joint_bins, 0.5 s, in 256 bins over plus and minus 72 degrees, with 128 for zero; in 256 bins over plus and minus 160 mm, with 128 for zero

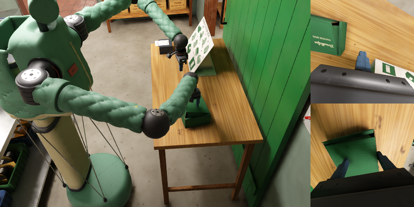R joints 83 15 -106 92 81 -72 -30, 737 114 121, 1 0 -100, -95 -32 -1, 83. L joints 90 66 -108 115 82 -74 69, 666 386 192, 0 0 -100, -32 95 0, 0. Torso joints 853. Base. Camera 749 -1006 1263, -14 70 -70, 99 13 -7

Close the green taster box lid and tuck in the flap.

127 128 126 129 126 130 129 254 128 128 128 128 128 128 128 0 127 128 128 128
